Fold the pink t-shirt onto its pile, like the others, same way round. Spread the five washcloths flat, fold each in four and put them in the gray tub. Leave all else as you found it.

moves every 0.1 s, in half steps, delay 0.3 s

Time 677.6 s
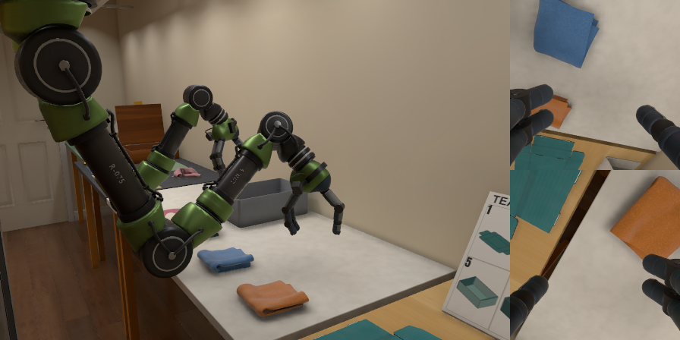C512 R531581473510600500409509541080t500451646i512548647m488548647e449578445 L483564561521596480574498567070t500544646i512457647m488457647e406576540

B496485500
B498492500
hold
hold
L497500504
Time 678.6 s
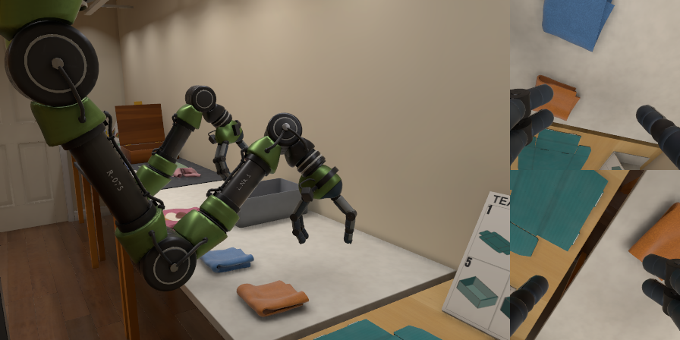C512 R533581464510600500409509541080t500451646i512548647m488548647e452578435 L485564551521596480574498567070t500544646i512457647m488457647e409576530

R442522518496462497500t500500499i500499500m500499500 L458550498515508503500
R443522517496462497500t500501500m500499500 L460552497515508503500
R445524516497462499500i500500501 L461552496516508505500
R445526516499462498500i500499500 L461554496516508505500
R445526516499462498500t500501500i500499500 L461552496516508505500m500499500
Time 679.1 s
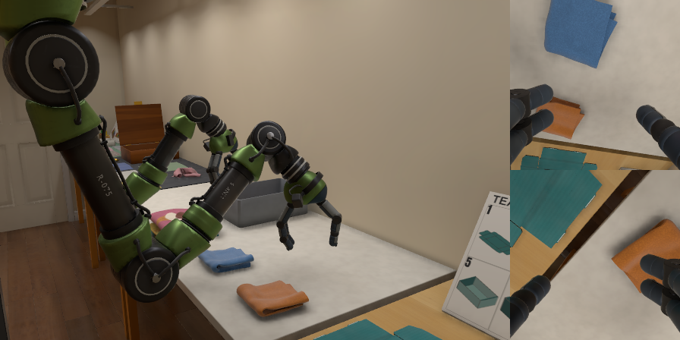C512 R523586467511599500402511519076t500453645i512546647m488546647e441582430 L479573551518598488577494563070t500544646i512457647m488457647e399581525

R445524516498462496500m500499500 L460552497515510503500
R444522514498462496500t500501500 L460552497515510503500
R442524515498462496500t500505500i500497500m500496500 L460554497515508503500
R442524515497462499500t500501500i500500499m500499500 L460552497516508505500
R445524516497464499500t500504500i500497500m500497500 L460552497516508505500
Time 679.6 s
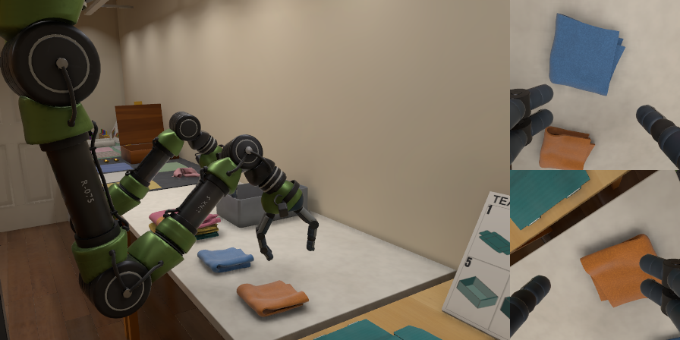C512 R512591470513599502401513491075t500453645i512545647m488546647e430585423 L471585551514599498582489557070t500544646i512457647m488457647e384585519

R449522514497466499500t500499500i500501500m500499500 L464550497516508505500
R463516511499476498500i500500501m500499500 L474536498
Rm500501500
R494502501
Ri500500499
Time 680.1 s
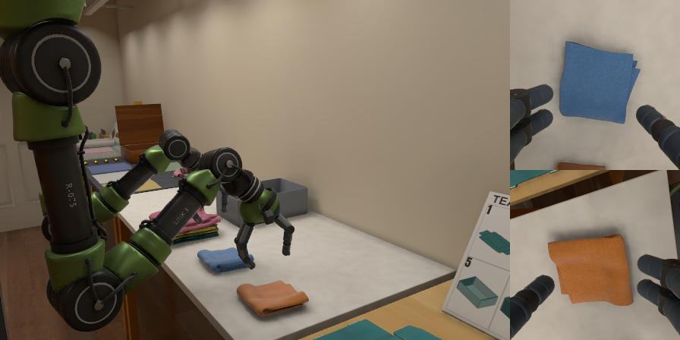C512 R501596474514599503407514466071t500456645i512544647m488543647e420586416 L463596550511599509585486551070t500544646i512457647m488457647e371586514

hold
hold
R493514504500498500500t500503500i500499500m500498500 L496514493t500498500i500502500m500502500
R489532508t500509500i500493500m500493500 L498532488499502498500t500491499i500506499m500507499
R486544512502498499500t500503500i500498500m500498500 L499544485t500497500i500502500m500503500
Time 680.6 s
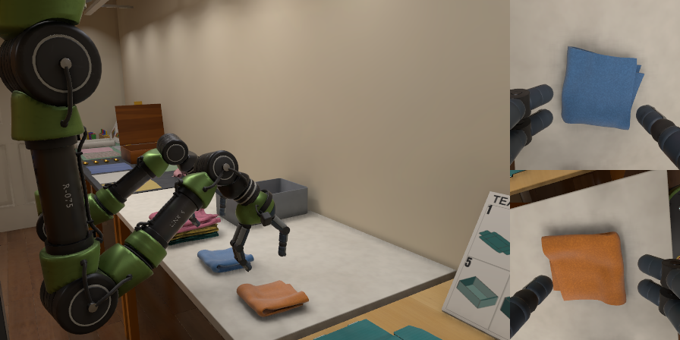C512 R500597474514599503408514464072t500455645i512544646m488544647e420586416 L463596551511599509585486551070t500544646i512457647m488457647e370586514

R487548514502498499500t500512498i500489499m500490499 L499548485499504498500t500486498i500511499m500511499
R487546514t500501500i500497500m500497500 L499548485t500499500i500502500m500502500
R486548512503498501500t500508500i500494500m500494500 L498548483t500492499i500506500m500506500
R487546514503498501500t500499501i500499501m500499500 L498548483499502498500t500502501i500500501m500500501
R487548514503496501500t500502500i500497500m500497500 L499546485t500499500i500503500m500502500
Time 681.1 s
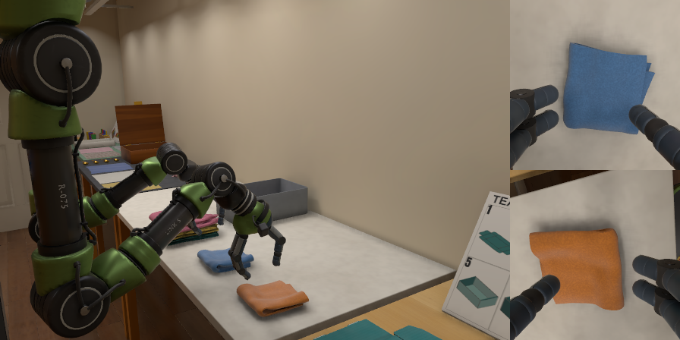C512 R498605476514599504408514463054t500465644i512536646m488536646e417586413 L463605548512599509586486549051t500534645i512465646m488465646e365586513

R487548514t500504500i500496500m500496500 L499548485499502498500t500497500i500503500m500503500
R486548512502498499500t500503500i500497500m500497500 L500546484499502498500t500498500i500504500m500504500
R486546512502498499500t500506499i500496499m500496499 L500548484499502498500t500494499i500505499m500505499
R486546512502498499500t500515496i500488498m500488498 L499546485499502498500t500500501i500502500m500502500
R490540507t500503500i500497500m500497500 L499540489
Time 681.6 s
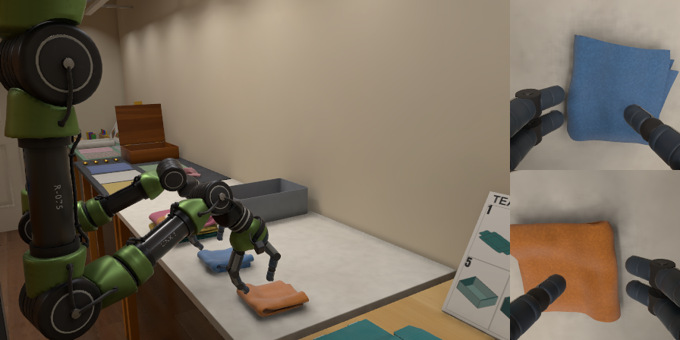C512 R496616479513599505409514461047t500469645i512532646m488532646e414586410 L463615545512599508586485548046t500532645i512468647m488468646e360585512

R494534506t500495501i500501501m500501501 L497534495t500502501
R496530502 L498530496
R497528499 L499528498
R499522498i500502500 L499522498
R499516498m500501500 L497516499
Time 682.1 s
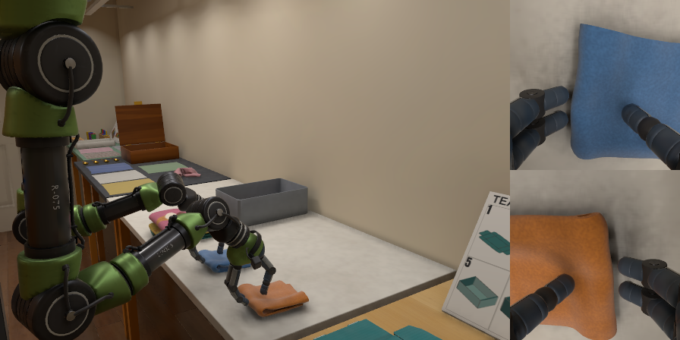C512 R494624481514599506409515461041t500471645i512529646m488529646e413586408 L463624543513599507587485548044t500531646i512470647m488470646e357585511

R499512498 L497512499
R499510498t500502500i500498500m500499500 L497510499t500499500
R500506500t500505499i500496499m500495499 L500508500t500494499i500504500m500503500
R503504501501500497500t500502501i500497500m500497500 L503504501501500497500t500496500i500503500
R504502503t500505499i500496499m500496499 L504504503t500493498i500505499m500504499
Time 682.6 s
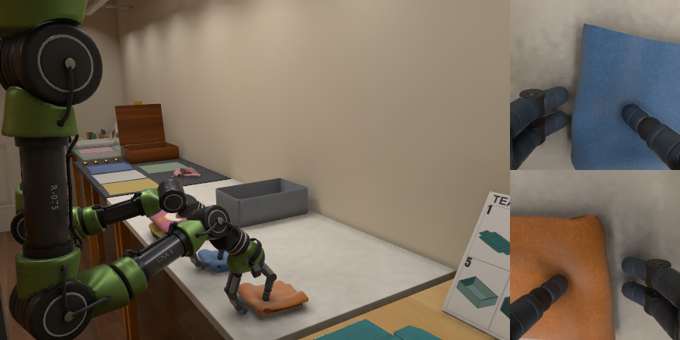C512 R494628481514599506409515461044t500469645i512530646m488530647e412585408 L463628543513599507587485548044t500531646i512470647m488470646e357585511

R503502501503500496500t500515497i500489498m500489498 L503504501503500496500t500484495i500512497m500512497
R503502501503500496500t500501500i500499500m500500501 L503502501503500496500t500498500i500501500m500501500
R503504501503500496500t500510498i500492499m500492499 L503502501503500496500t500488497i500509498m500509498
R503502501502500495500t500520492i500484495m500483495 L503502501503500496500t500479492i500517495m500516496
R504502503502500495500t500529486i500476491m500475490 L504502503502500495500t500472486i500524491m500524492
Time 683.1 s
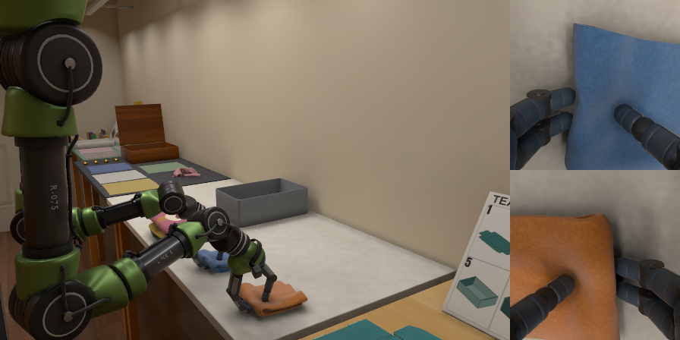C512 R495628482516598508410518461026t500478643i512522645m488522645e412585407 L464628543516598509586482547026t500521643i512478645m488478645e356585511

R503502501502500495500t500525487i500479492m500478491 L504502503502500495500t500476488i500521492m500520493
R503502501503500494500t500520490 L504502503503500494500i500518494m500516494
R503502501505500493500t500519491i500482493 L504502503505500493500t500481491
R504502503504500491500t500520491m500482493 L504502503505500493500t500480490m500515494
R504502503502500492500i500482493m500481493 L504502503505500493500t500479490i500518493m500516494
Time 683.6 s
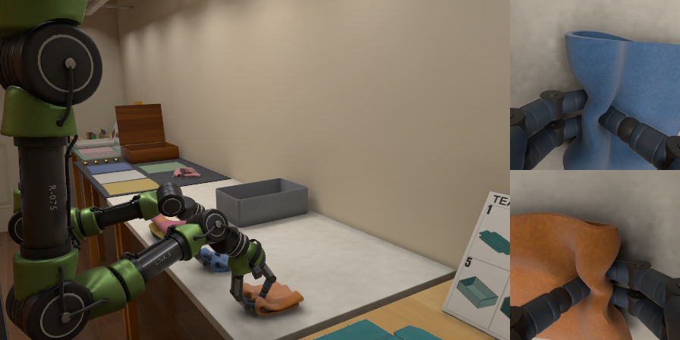C512 R496628482520598509411522461007t500489640i512514643m488513643e411585407 L465628544520598510585478547005t500511640i512487643m488489642e355585511

R504502503503500494500i500481492m500481492 L503502501503500494500t500478488
Rt500521489m500480492 Lt500478488i500519492
Ri500480492 Lm500517493
Lt500478488
Rm500480491
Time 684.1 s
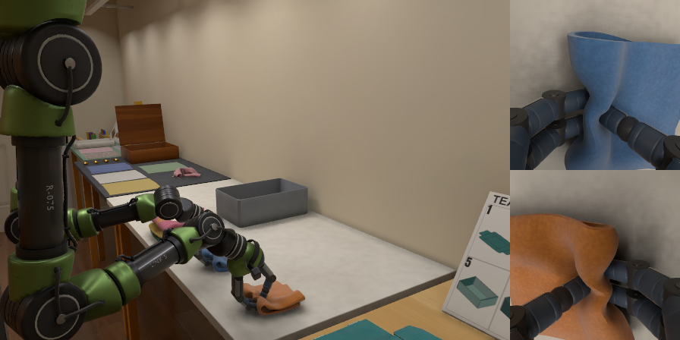C512 R497628483525596512412528461007t500489641i512514644m488513644e410585405 L465628544524596513584472546005t500511641i512488644m488489643e353584511

Rt500522488i500480491 Lt500477488i500519492
Rm500479491
Lm500517492
Lt500477487i500520491
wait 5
R504488500 L505488502
R508472502499500503500 L509472504498500501500
R511460503 L512460505496500502500
R512454505499500503500t500523488 L510454506
R509452504499500503500 L509452504496498502500m500518492
R509452504499500503500i500480491 L509450504
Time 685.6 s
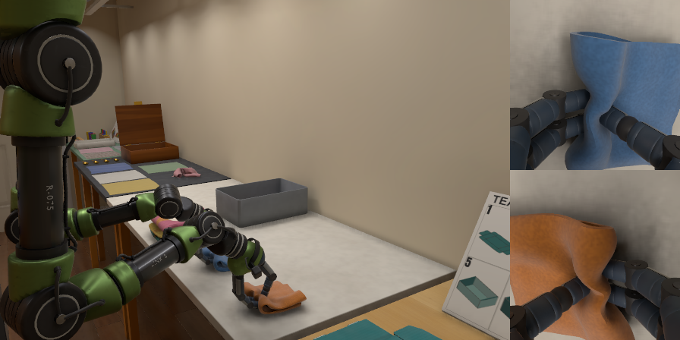C512 R498626483525596512412527461006t500489641i512513644m488512645e411585406 L466625545524596513584473546004t500511642i512488644m488489644e355585511

R509450504500500504500m500479490 L509452504498498501500
R511450503 L510452506499498503500
R514444504499504503500t500523487 L513444511499494503500
R521438505499508503500i500479490 L515438515497490504500
R523432504498510501500 L517430518498488501500
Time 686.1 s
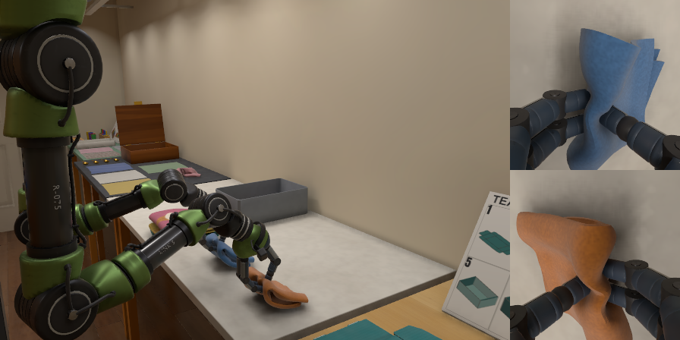C512 R500616484522597511411525461006t500489641i512513645m488513645e415586411 L469616546523597511584475548004t500511642i512488644m488489644e360585512

R525430504498510501500 L516430521499486503500
R524430503498510501500 L516430521499486503500
R524430503499512503500 L516430521499486503500
R526430502497512504500 L516430521499486503500t500477487
R526432502499512503500 L516430521499484503500
